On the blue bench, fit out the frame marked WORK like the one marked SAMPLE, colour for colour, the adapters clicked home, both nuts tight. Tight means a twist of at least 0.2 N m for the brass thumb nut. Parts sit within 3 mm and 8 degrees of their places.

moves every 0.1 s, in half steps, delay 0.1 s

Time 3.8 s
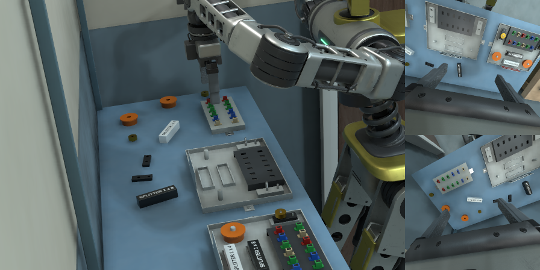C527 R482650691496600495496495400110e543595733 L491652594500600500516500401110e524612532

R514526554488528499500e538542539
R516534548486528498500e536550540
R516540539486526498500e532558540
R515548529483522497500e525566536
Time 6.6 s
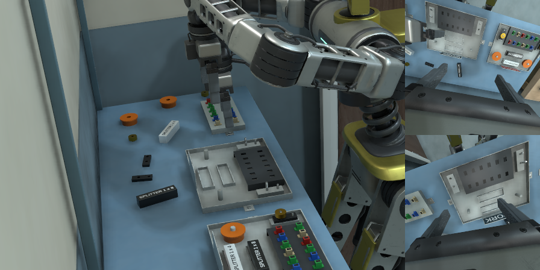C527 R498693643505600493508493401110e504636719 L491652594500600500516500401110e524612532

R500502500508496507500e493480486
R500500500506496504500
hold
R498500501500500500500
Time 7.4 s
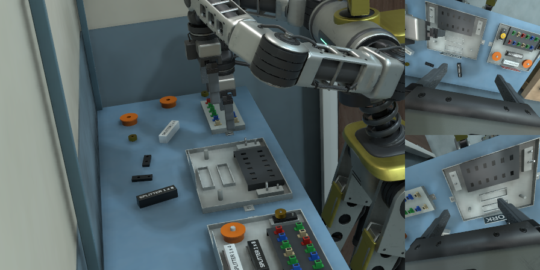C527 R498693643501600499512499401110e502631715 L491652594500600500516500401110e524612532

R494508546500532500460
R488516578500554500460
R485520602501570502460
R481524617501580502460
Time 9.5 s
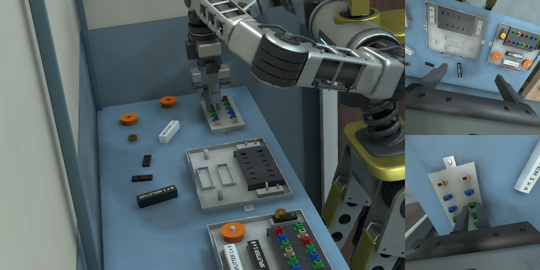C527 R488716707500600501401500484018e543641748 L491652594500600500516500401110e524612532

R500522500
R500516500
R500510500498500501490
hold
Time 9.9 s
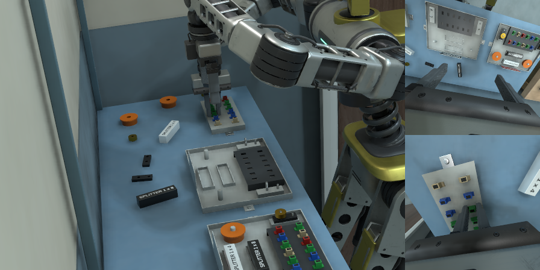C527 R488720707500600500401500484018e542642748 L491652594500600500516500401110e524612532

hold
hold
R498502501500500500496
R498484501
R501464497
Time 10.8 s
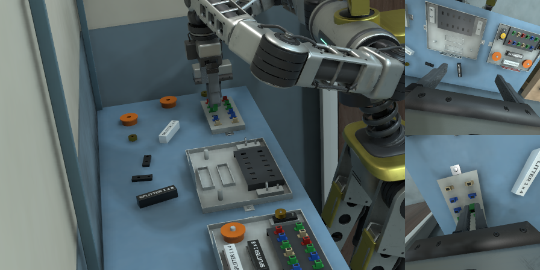C527 R490710702499600500401499484012e544641749 L491652594500600500517500401110e524612532

R550478396
R550486391
R552496390
R552500390
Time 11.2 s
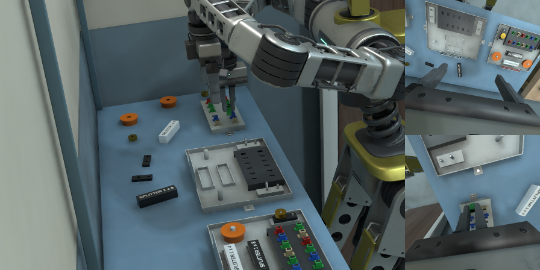C527 R501706680499600500401499484012e534639745 L491652594500600500516500401110e524612532

R552502390e403496433
R553506392e397494413
R549510399e404504403
R543516408
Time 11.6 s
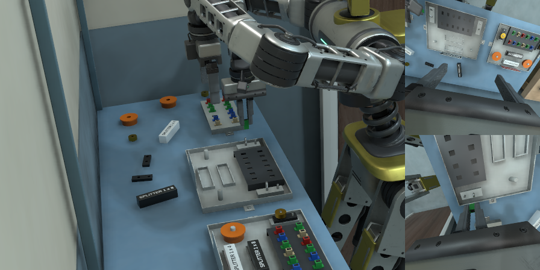C527 R512706657499600501401500484012e513638730 L491652594500600500516500401110e524612532

R533522432
R521524458
R509522482
R502518495
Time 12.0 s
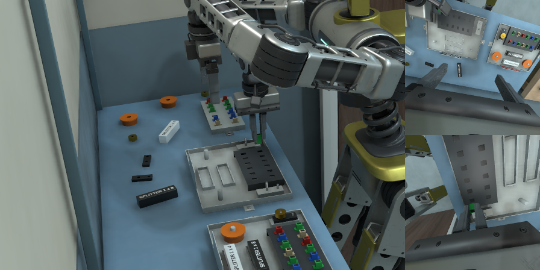C527 R518711644500600500401500484012e500642713 L491652594500600500516500401110e524612532

R499514498500498500500
R500512500
R500508500
R500506500
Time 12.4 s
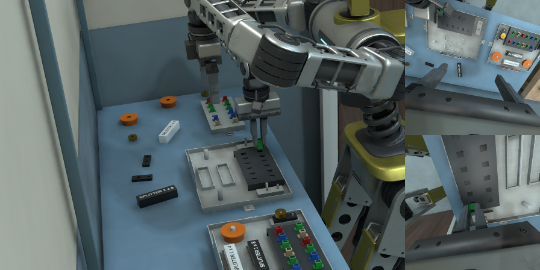C527 R518714644500600500401500483012e500644712 L491652594500600500516500401110e524612532

R500506500
R500506500
hold
hold
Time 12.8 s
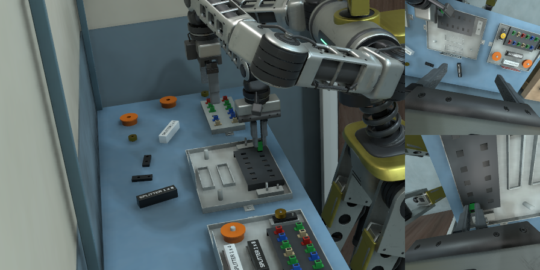C527 R518715644500600500401500483012e500645712 L491652594500600500516500401110e524612532

hold
R498504501
R498508501
R500516500
R500522500
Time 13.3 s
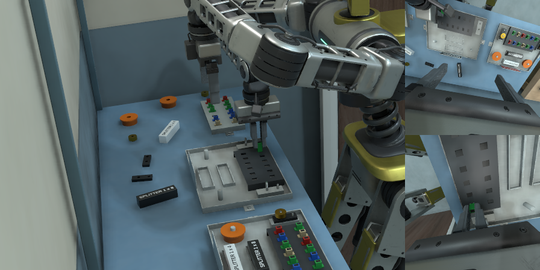C527 R518716644500600500401500483012e500646712 L491652594500600500516500401110e524612532

R500524500
R500514500
R500512500
R500516500
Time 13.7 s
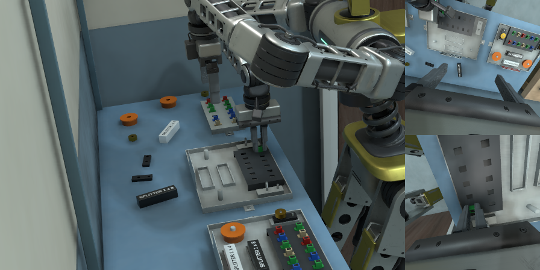C527 R518719644499600500401499483012e500647712 L491652594500600500516500401110e524612532

R500518500
R500518500499502498500
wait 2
R500506500
R500496500
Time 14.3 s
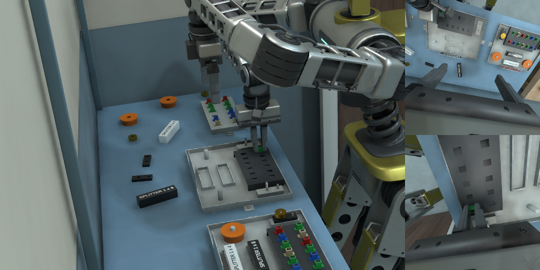C527 R518719644500600500401500484012e500648712 L491652594500600500516500401110e524612532

R500494500500500500500
hold
hold
hold
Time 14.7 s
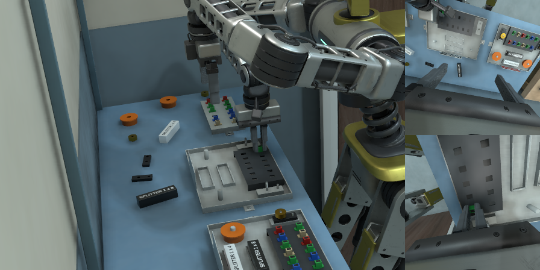C527 R518719644500600500401500484012e500648712 L491652594500600500517500401110e524612532

R500496500500500500510 L487516509499502503500
R500498500500500500506 L470534520499504507460
R500498500 L448556535498504510460
R497490504 L431572546497506513460
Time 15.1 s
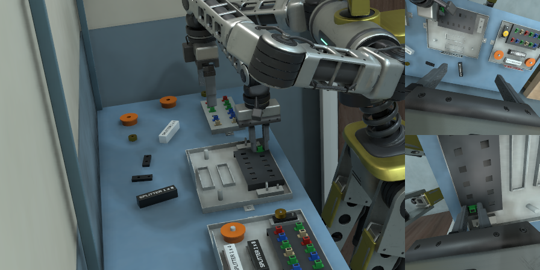C527 R518718644500600500401500484018e500647712 L488655596498600500515500401102e522613534

R493468517 L420584554499508516471
R486448539 L415590557500508518500
R472448573 L414592560498508519500
R461460603 L412592561498508519500
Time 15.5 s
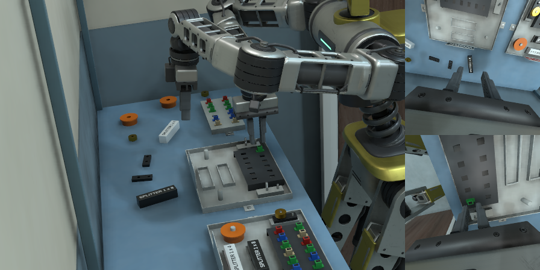C527 R516712648500600500401500484018e503643717 L472672606488599499510500401043e515621545

R455476619 L412590561498508519500
R454488625 L413590558499508521500
R452494626 L413594558500510522500
R452498626 L418596555501510520500
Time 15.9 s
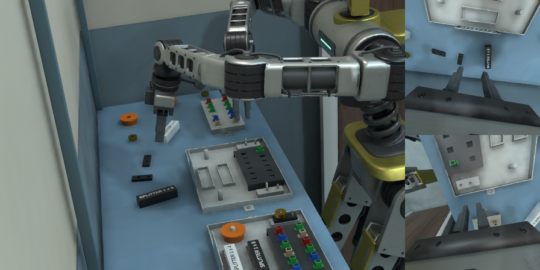C527 R507706671500600499401500484018e526639740 L453691619475597498505499400043e510632562

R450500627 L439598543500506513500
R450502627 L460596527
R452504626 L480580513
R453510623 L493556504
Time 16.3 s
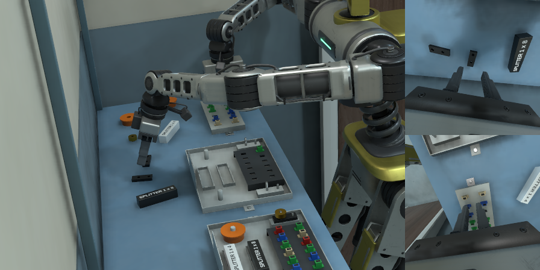C527 R497706698500600499401500484018e546640749 L440712628466594500500499400043e510646579

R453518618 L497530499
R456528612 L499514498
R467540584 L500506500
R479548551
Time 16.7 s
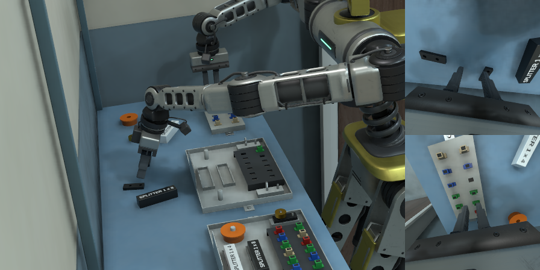C527 R487709723500600499401500484018e552640751 L439720628466594500500500400043e512651583

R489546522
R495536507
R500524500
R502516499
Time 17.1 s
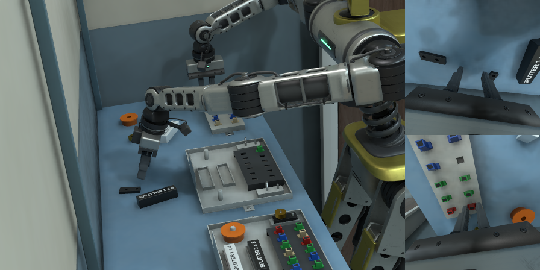C527 R484718731500600500401500484018e550641750 L439720628466594500500500400043e512651583

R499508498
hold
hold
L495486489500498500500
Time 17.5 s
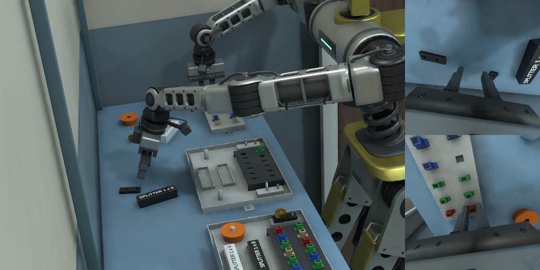C527 R484720731500600500401500484018e549641750 L439720628466594500500500400043e512651583

L490474476500494500500
L481478449500486500500
L475496434500480500500
L480512443502482499500
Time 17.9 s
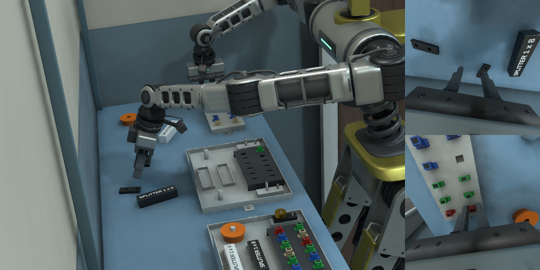C527 R484720731500600500401500484018e549641750 L437716621466594497507500400043e511649579

L487524466
L494520488500498500500
L498512496
hold
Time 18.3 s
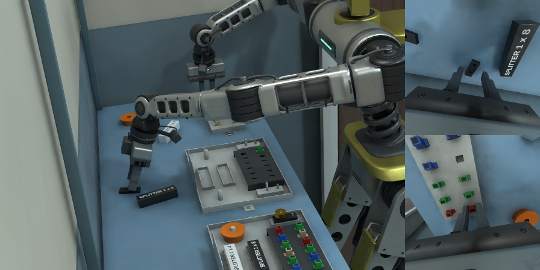C527 R484720731500600500401500484018e549641750 L434720614466594496513500401043e510651576

hold
hold
L495504503500512500500
L490506503500522500500
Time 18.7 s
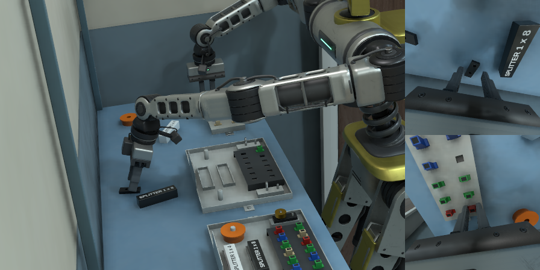C527 R484720731500600500401500484018e549641750 L434720614466594496512500401043e511651576

L493508504500518500500
L496508502
L498510501
L498512501
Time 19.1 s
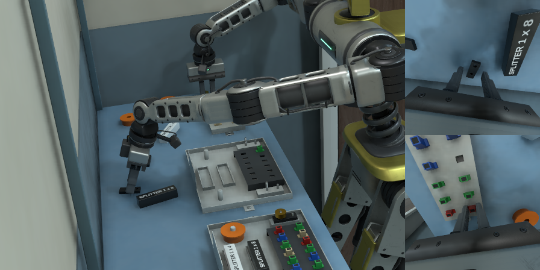C527 R484720731500600500401500484018e549641750 L433722615466594499502500400043e511653577

L500512500
R499504498500500500490 L500510500500500500471
hold
hold
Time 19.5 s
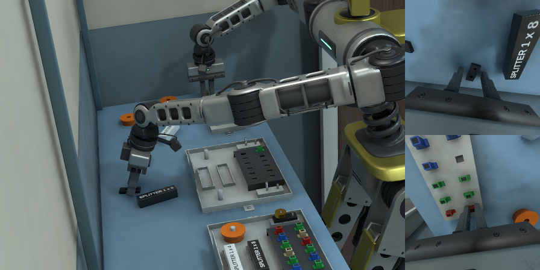C527 R484720731500600500401500484012e549641750 L433724615466594500502500400025e511654578

hold
R499504498500500500496
L500500500500500500493
R499500498 L500498500500500500504
R499484498 L497488499
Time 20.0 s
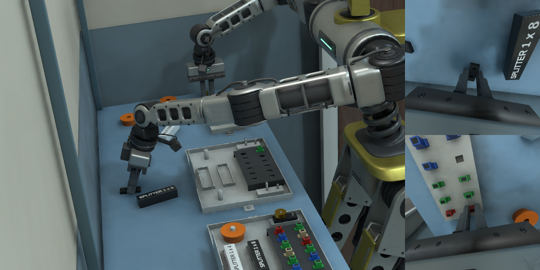C527 R484720731500600500401500484012e549641750 L433724615466594500502500400019e511654578

R500462496 L500474500
R505448479 L513452498
R509448457 L527436495
R516460435 L550438488
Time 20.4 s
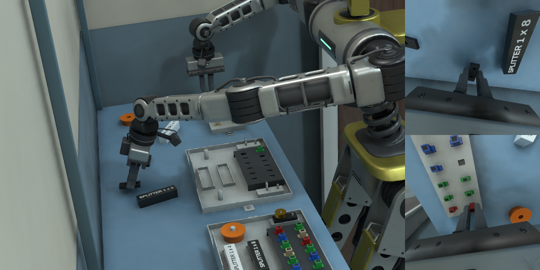C527 R484714729500600500401500484012e551640750 L434718615466594500502500400019e510650574

R520472420 L571448486499498498500
R524482407 L589458481499496498500
R528486392 L610468478501494497500
R531490381 L626480474501492497500
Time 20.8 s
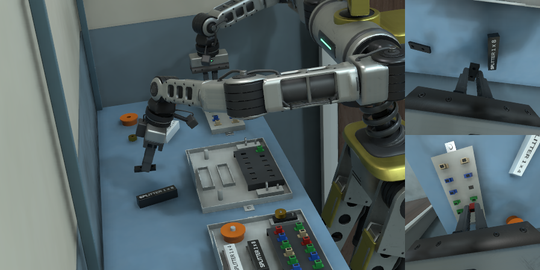C527 R488707713500600500401500484012e549640750 L448706612465594499503500400019e510639557

R531494376 L632488473499492498500
R531498376 L632494473499492498500
R531500376e410500460 L632500473499494498500
R533502375e400498445 L634504472499492498500
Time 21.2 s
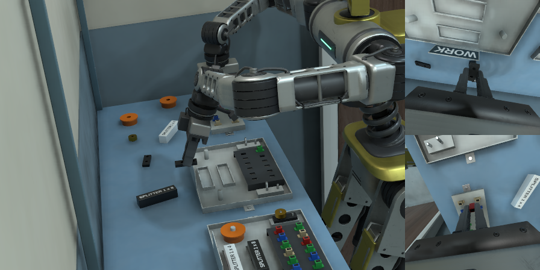C527 R495705687500600501401500484012e536641746 L475703606465594497509500400019e514633541

R531504376e396500432 L634506472500492500500
R531508376e396512416 L630510474499492498500
R530510379e404516408 L624514475499494498500
R529516393e421518406 L611518479501494497500
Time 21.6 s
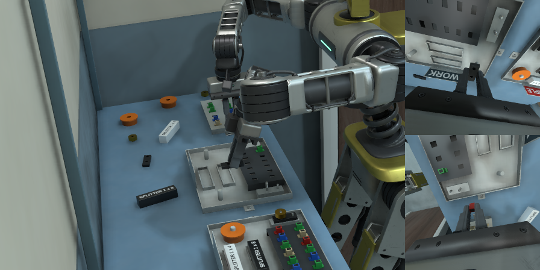C527 R502706661500600501401500484012e514642731 L503704601465594495514500401019e517632534

R520524420e446522424 L582526485
R512526449e469520448 L547526492
R506528477e487516475 L521524496
R502524495 L506518499
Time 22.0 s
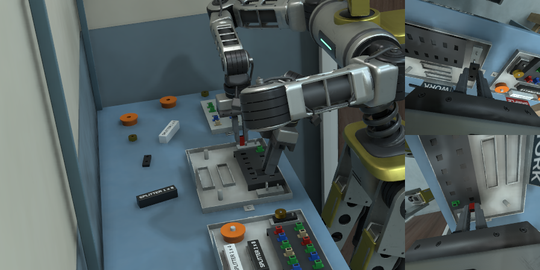C527 R507711643500600501401500484012e501646714 L520708597466594495517500401019e517636534

R500518500 L501514502
R498512501 L501510502
L500508500
L500506500
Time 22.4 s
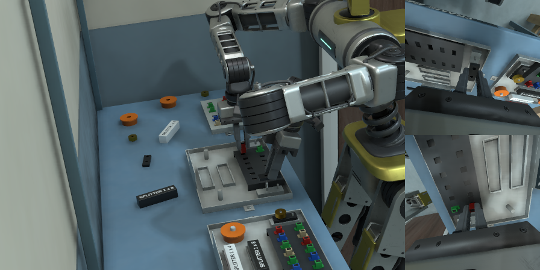C527 R507715642500600500401500484012e501648713 L521711597467594495517500401019e516638535

L500506500
hold
hold
hold
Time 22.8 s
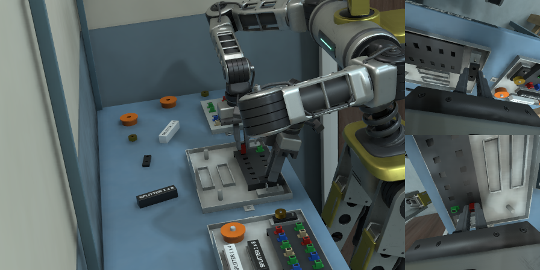C527 R507715642500600500401500484012e501648713 L521713597467594495517500401019e516639535

R500502500
R501506502
R501514502
R500522500
R500524500
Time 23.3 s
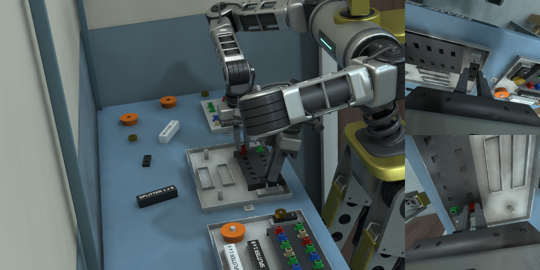C527 R507717642500600500401500484012e501649713 L521713597467594495517500401019e516639535

R500522500
R500520500
R500520500
R500522500 L497502499
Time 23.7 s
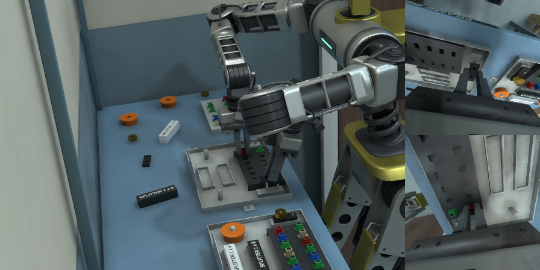C527 R507719642499600500401499484012e501650713 L521712597466594495516500401019e516639535

hold
hold
R500508500
R500496500
R500494500
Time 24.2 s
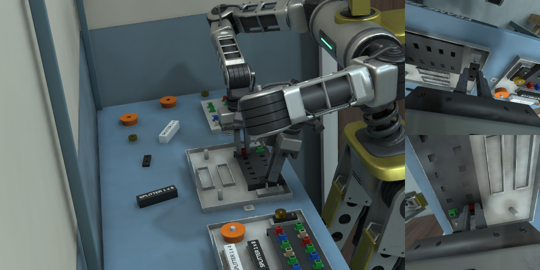C527 R507719642500600500401500484012e501650713 L521713597467594495516500401019e516639535

hold
hold
hold
R500496500500500500510 L503504501
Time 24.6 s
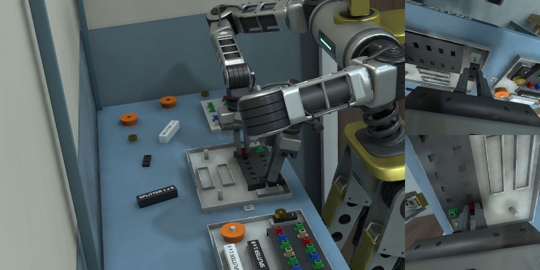C527 R507719642500600500401500484012e501651713 L521713597467594495517500401019e516639535

R500498500500500500506 L503506501
R501498502 L503510501
R500490504 L500514500
R498468519 L500520500
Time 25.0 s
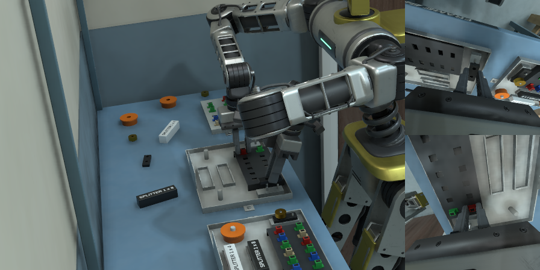C527 R507718643500600500401500484018e501650713 L521714597467594495516500401019e516640535

R498450539 L500522500
R495454579 L500520500
R492470612 L502516499
R492486630 L501512502
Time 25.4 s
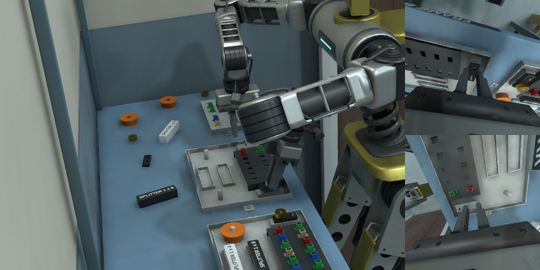C527 R506709655500600500401500484018e507645723 L521718597467594495516500401019e516643536

R493498632 L501508502
R492508630 L500504500
R493518623
R494532593
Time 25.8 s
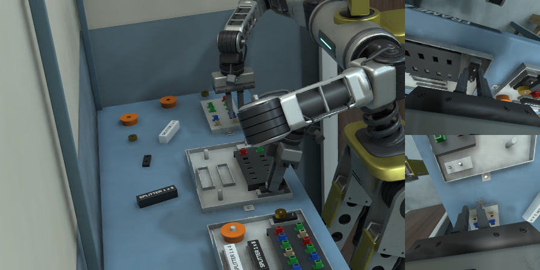C527 R504709682500600499401500484018e533642744 L521720597467594495516500401019e516644536

R495544561
R498544528
R500536509
R500524500
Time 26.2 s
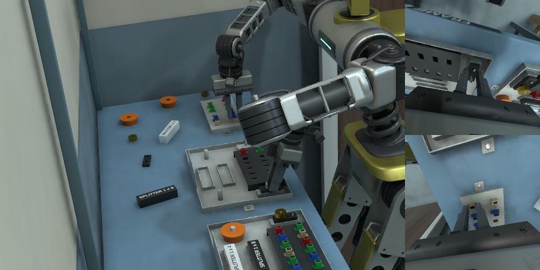C527 R503718693500600500401500484018e545642749 L521720597467594495517500401019e516644536

R499516498
hold
hold
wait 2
R500502500500500500490 L500500500498500501510
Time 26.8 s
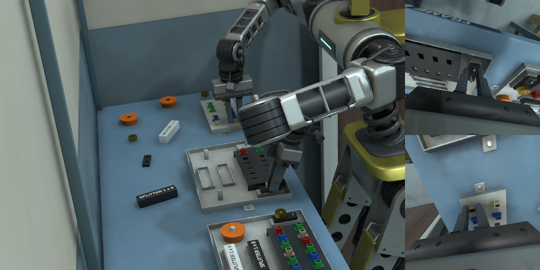C527 R503720693500600500401500484018e544642748 L521720597467594495517500401019e516644536

L500500500498500501509
L500500500500500500500
hold
hold
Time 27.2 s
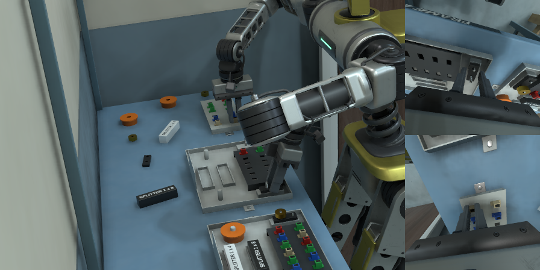C527 R503720693500600500401500484012e544642748 L521720597466594494516500401028e516644537

R500504500500500500496 L500498500
R500492500 L500492500
R500474500 L500482500
R499450494 L491462500
R501436484 L479442502
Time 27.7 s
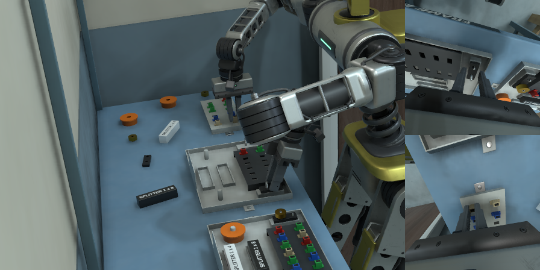C527 R503718693500600500401500484012e544642749 L521718597466594494516500401028e516643536

R503440458 L449436501500498496518
R506460419e427498476 L411446505503492487500
R513480388e392502456 L382464506504486482500
R519494378e377500435 L369484508505486479500
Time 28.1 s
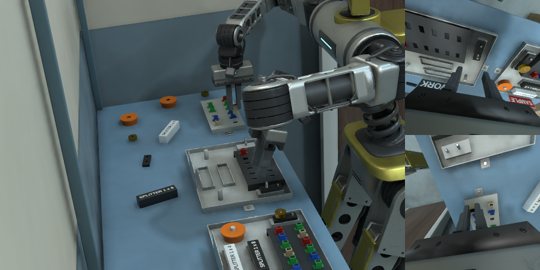C527 R504706684500600500401500484012e538641746 L511706598470595494519500402046e518633532

R529500375 L368496509505486479500
R536500376 L368500509506488481500
R541502387 L372504509507488483500
R542502402 L383508508505488484500
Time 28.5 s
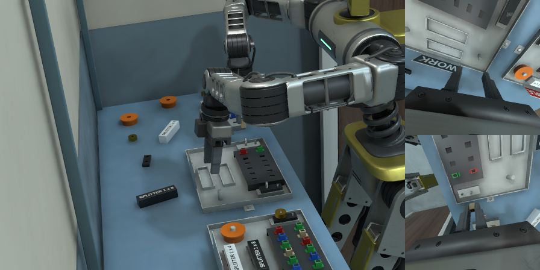C527 R510705658500600501401500484012e512642729 L483704599486599495529500404046e516634536

R540506416 L394514507503488485500
R530520440 L407530507505490488500
R518532461 L418546506504492491500
R510534479 L441552503502496495500
